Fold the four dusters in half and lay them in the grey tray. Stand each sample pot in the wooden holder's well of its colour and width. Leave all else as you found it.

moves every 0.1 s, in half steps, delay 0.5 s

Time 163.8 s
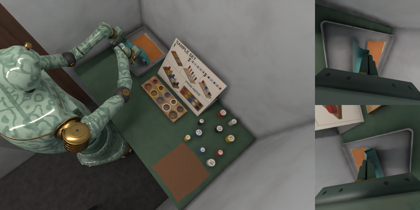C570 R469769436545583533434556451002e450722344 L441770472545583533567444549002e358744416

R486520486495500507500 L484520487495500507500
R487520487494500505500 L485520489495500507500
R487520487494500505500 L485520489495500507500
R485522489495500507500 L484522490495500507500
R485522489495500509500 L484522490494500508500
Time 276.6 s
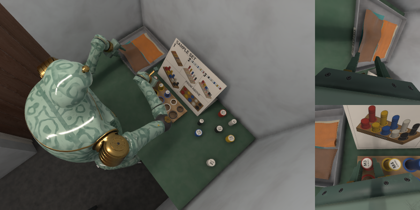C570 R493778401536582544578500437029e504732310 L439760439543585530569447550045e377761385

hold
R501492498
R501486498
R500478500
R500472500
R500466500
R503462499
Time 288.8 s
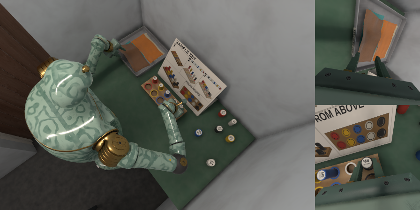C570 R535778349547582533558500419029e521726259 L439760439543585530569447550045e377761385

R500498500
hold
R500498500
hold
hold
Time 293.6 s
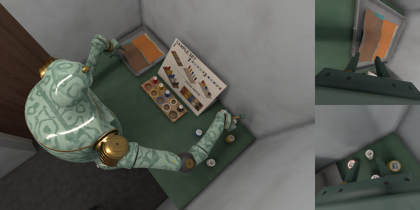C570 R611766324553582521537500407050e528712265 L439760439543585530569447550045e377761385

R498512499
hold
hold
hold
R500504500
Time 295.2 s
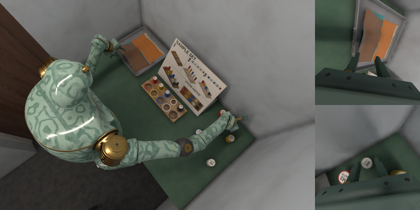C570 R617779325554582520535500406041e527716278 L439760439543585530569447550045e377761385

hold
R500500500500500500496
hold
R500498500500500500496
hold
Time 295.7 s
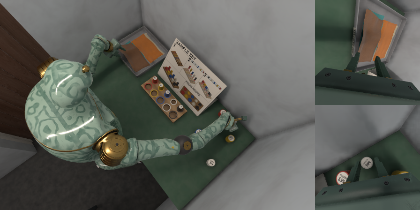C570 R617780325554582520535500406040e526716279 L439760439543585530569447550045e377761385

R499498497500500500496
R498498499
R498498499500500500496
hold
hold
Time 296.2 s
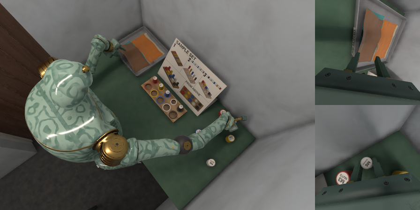C570 R617781325554582520535500406029e526716279 L439760439543585530569447550045e377761385

R500492500
R500486500
R500478500
R500472500
R500466500
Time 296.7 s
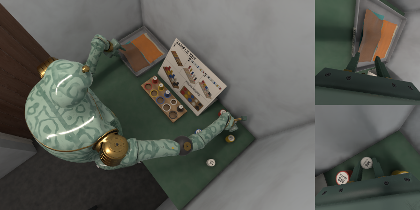C570 R617781325554582520535500406029e526716279 L439760439543585530569447550045e377761385

R497460501
R496454499
R494450500
R487448500
R479452499500498500500
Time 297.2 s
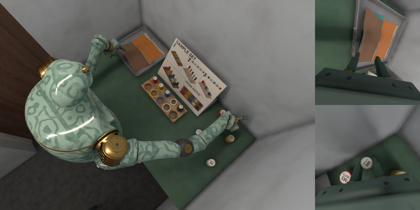C570 R617774325554582520535500406029e527715276 L439760439543585530569447550045e377761385

R460460498500496500500e501484445
R444470496500496500500
R436482493499496502500
R436494495499494502500
R434498494501494503500
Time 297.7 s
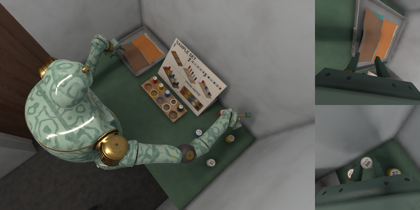C570 R614762325554581520535500407029e529711267 L439760439543585530569447550045e377761385

R432500494501496503500
R428500492499496502500
R429498495500494500500
R431498496500494500500
R433500496499496502500
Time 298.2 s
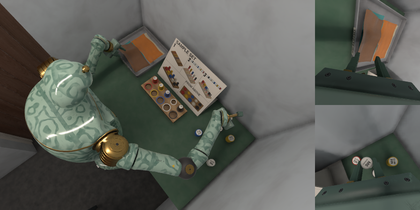C570 R598758324553581523539500408029e527709251 L439760439543585530569447550045e377761385

R435500497499496502500
R438500500500494500500
R443502504500494500500
R445502511
R445500520499496502500
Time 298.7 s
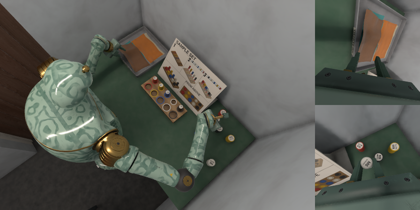C570 R580757322552582525543500410029e524707241 L439760439543585530569447550045e377761385

R446500529499494502500
R446500535500494500500
R446500542500496500500
R446500548500496500500
R448500553500496500500
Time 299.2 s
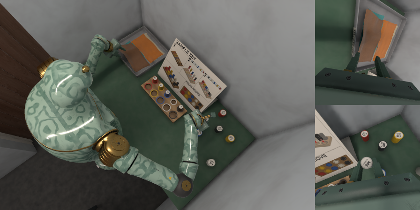C570 R564757324551582527547500412029e522706238 L439760439543585530569447550045e377761385

R448502553500494500500
R450502554
R449500556502496501500
R451500556502494501500
R453502553500494500500
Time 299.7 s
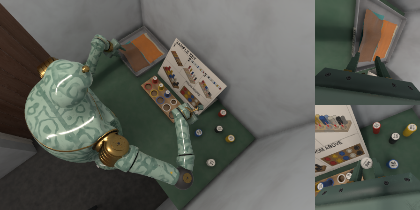C570 R550758336550582529551500414029e524712247 L439760439543585530569447550045e377761385

R454502549500496500500
R455502545500496500500
R460504538500496500500
R462516533500496500500
R466526528500496500500
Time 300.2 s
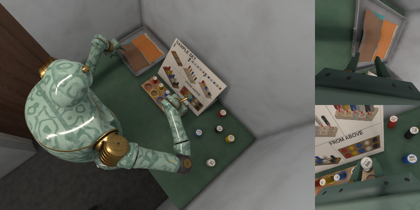C570 R536758352548582532555500417029e525718262 L439760439543585530569447550045e377761385

R477532517
R488532508
R495530502
R498526499
R499522497
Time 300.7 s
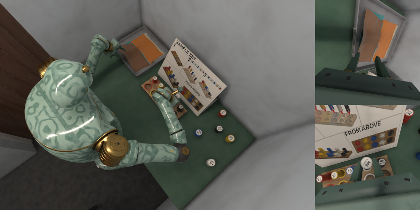C570 R526763361547582533558500418029e523723273 L439760439543585530569447550045e377761385

R498518499
R500514500
R500510500
R501508498
R499508497
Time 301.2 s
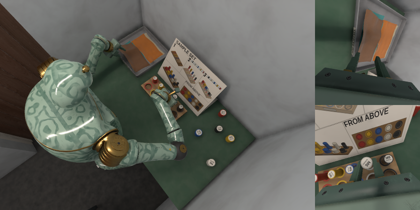C570 R525769362547582533558500418029e521727274 L439760439543585530569447550045e377761385

R498506499
R500504500
R500502500
hold
hold
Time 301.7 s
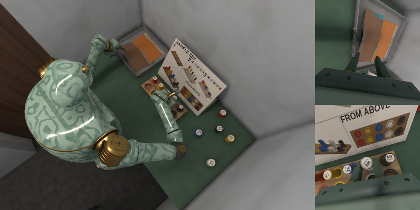C570 R525773362547582533558500419029e521728274 L439760439543585530569447550045e377761385

hold
R501500498
R501504498
R501506498
R500508500
R498508499
R498508499
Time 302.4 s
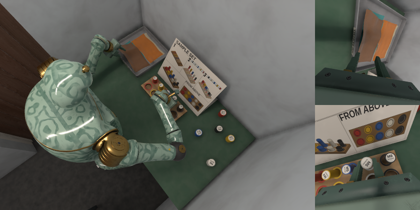C570 R525774362547582533558500419029e521728273 L439760439543585530569447550045e377761385

R498508499
R501498498
hold
hold
hold
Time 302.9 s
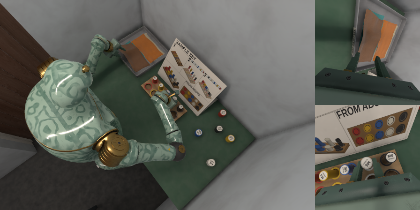C570 R525776362547582533558500419029e520729273 L439760439543585530569447550045e377761385

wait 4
R499500502
hold
R500502500
R498504499
R498506499
R500506500
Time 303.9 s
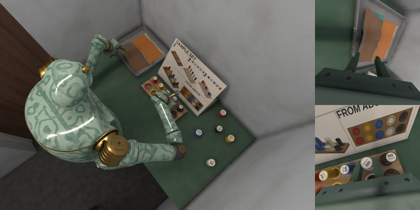C570 R525776362547582533558500418029e520729273 L439760439543585530569447550045e377761385

R500508500
R498508499
R498508499
R500506500
R500506500
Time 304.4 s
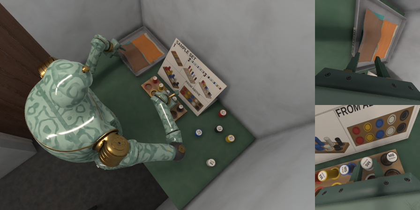C570 R525777362547582533558500418029e520729273 L439760439543585530569447550045e377761385

R498506499
R499508497
R498498499
hold
hold
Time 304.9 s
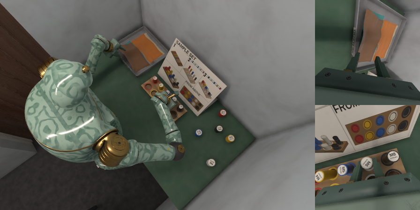C570 R525779362547582533558500418029e519730273 L439760439543585530569447550045e377761385

hold
hold
hold
R501500498500500500512
hold
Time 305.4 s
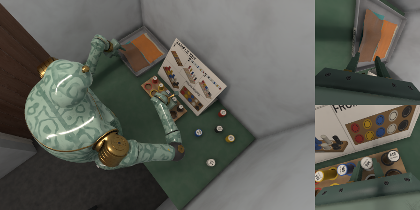C570 R525779362547582533558500419029e519730274 L439760439543585530569447550045e377761385

hold
hold
hold
hold
R498492499
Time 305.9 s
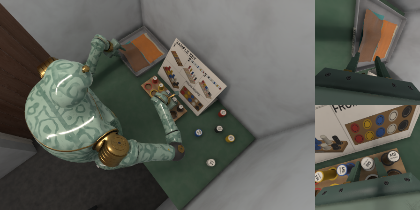C570 R525779362547582533558500419041e519730273 L439760439543585530569447550045e377761385

R498482499
R500470500
R502464501
R504458495
R509456486
R520464469500502500500
R530478454500504500505
R535490447500506500500
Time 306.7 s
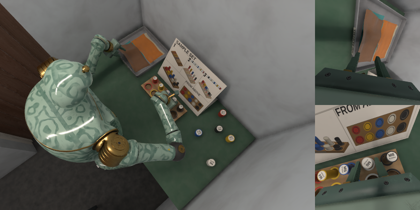C570 R525775362547582533558500419041e520728274 L439760439543585530569447550045e377761385

R533496446500506500500
R534498444500506500503
R536500443500506500506
R536500443500504500500
R537500441500504500503
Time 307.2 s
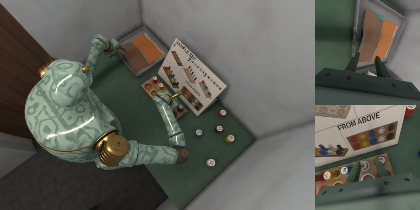C570 R530766354548582532556500417046e523723265 L439760439543585530569447550045e377761385

R537500441500506500500
R539498442500506500503
R539498442500504500500
R536500443498504499503
R535500445498506499500
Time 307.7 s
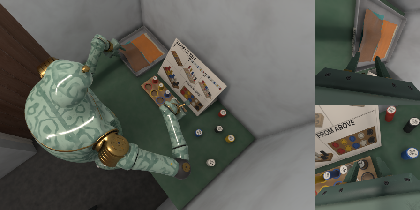C570 R540766339549582530552500415055e523717249 L439760439543585530569447550045e377761385

R537500448500506500500
R536502449500504500500
R535504451500504500500
R536514456500504500500
R534524459500504500503
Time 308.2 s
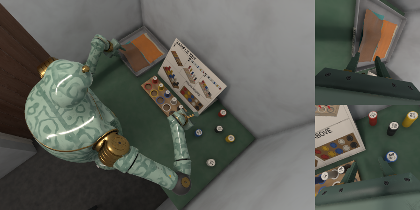C570 R550766324550582528548500412061e521709236 L439760439543585530569447550045e377761385

R524530470
R512530485500502500500
R502526494
R498520499
R500510500
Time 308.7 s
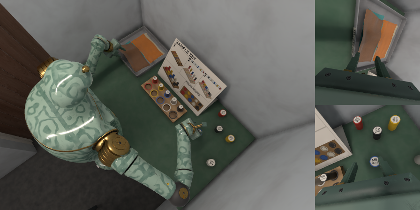C570 R561770310551582526544500410064e518703228 L439760439543585530569447550045e377761385

R500504500
hold
hold
R498506499500500500497
R498512499500500500496
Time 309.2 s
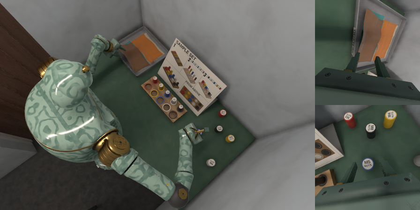C570 R562776308551582525544500410064e517705228 L439760439543585530569447550045e377761385

R499518502500500500497
R499522502500500500495
R497524501
R498522499
R500518500
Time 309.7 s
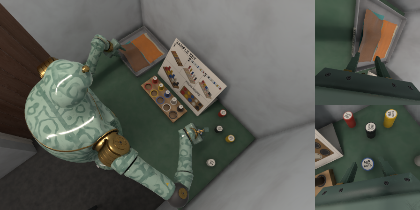C570 R562777308551582525544500410060e517706228 L439760439543585530569447550045e377761385

R500514500
R499508502
hold
hold
R499498497500502500496
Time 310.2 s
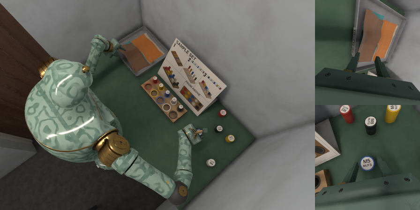C570 R562783309551582525543500410055e517709230 L439760439543585530569447550045e377761385

hold
R500500500500500500496
R500500500500500500496
R500498500500500500496
R500498500501500498496
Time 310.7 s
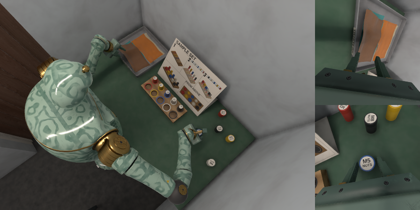C570 R562785309551582525543500410055e517710230 L439760439543585530569447550045e377761385

R500498500501500498496
R498500499500500500496
hold
R500500500500500500496
hold
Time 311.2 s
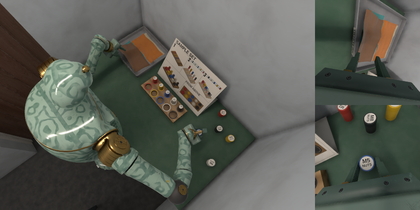C570 R562784309552582525543500410043e517710230 L439760439543585530569447550045e377761385

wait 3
R500492500
R500484500
R500474500
R497470501
R492464504
R484462509500498500500
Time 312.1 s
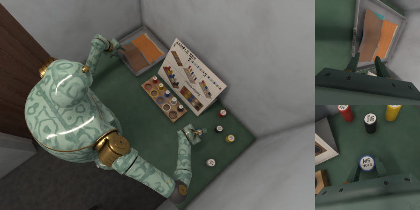C570 R562784309552582525543500410041e517710230 L439760439543585530569447550045e377761385

R469468520500496500500
R457476531500494500500
R448486536500494500500
R446494535500494500500
R444498535500494500500
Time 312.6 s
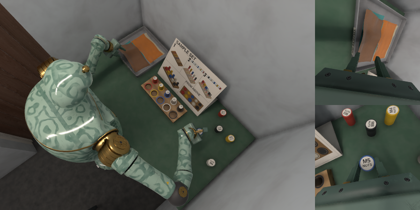C570 R560776310552582525543500410041e517706229 L439760439543585530569447550045e377761385

R444498535499494502500
R444498535499494502500
R446500535500494500500
R446500537500494500500
R449498541500494500500
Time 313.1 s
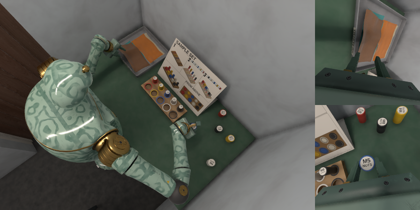C570 R549772318551582528548500412041e518710232 L439760439543585530569447550045e377761385

R452496542500494500500e507526543
R454494543500494500500
R457492546500494500500
R457492548500494500500
R458492550500494500500
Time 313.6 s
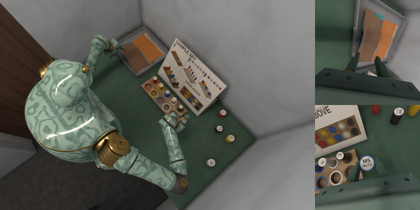C570 R534772327549582530553500415041e520717241 L439760439543585530569447550045e377761385

R459490553500494500500
R460490551500494500500
R460490551502494501500
R461492552502494501500
R461494552500494500500
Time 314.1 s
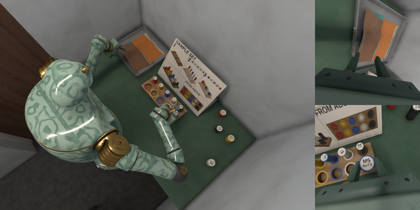C570 R521770341547582533558500418041e520725254 L439760439543585530569447550045e377761385

R460494549500494500500
R461498547500494500500
R463508542
R470516536502496501500
R482522521
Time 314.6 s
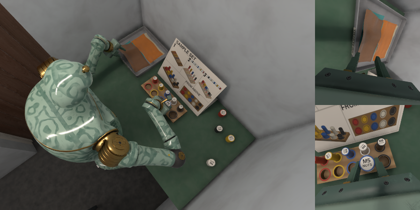C570 R511768354545582535562500421041e519731271 L439760439543585530569447550045e377761385

R493524508500498500500
R497522501
R498518499
R499516497
R501512498
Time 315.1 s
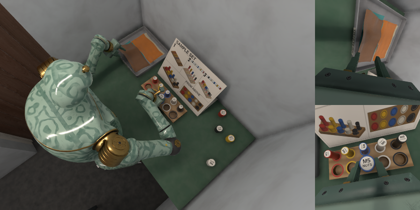C570 R502771365544582537565500424041e515735282 L439760439543585530569447550045e377761385

R501508498
R500508500
R500506500
R498504499
hold
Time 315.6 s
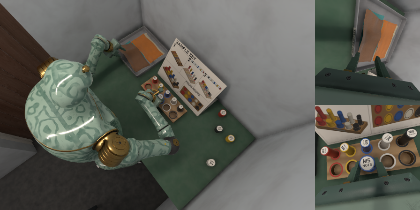C570 R502776365543582537565500424041e514736281 L439760439543585530569447550045e377761385

hold
R500500500
hold
hold
R501500498
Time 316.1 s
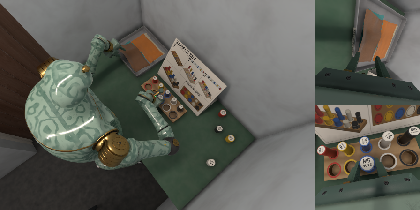C570 R502778365543582537565500424041e513737281 L439760439543585530569447550045e377761385

R501502498
R501506498
R501508498
R500508500
R498508499
R498508499
R500508500
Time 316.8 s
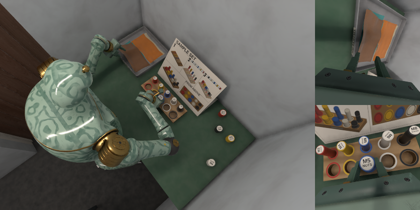C570 R502779365543582537565500424041e513737280 L439760439543585530569447550045e377761385

R500508500
R498508499
R499508497
R500506500
R500498500
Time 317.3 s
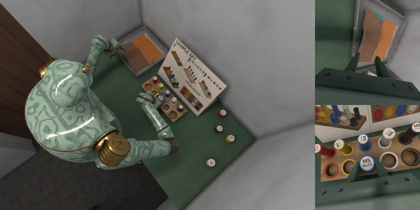C570 R502781365543582537565500424041e513737280 L439760439543585530569447550045e377761385

hold
hold
hold
hold
hold
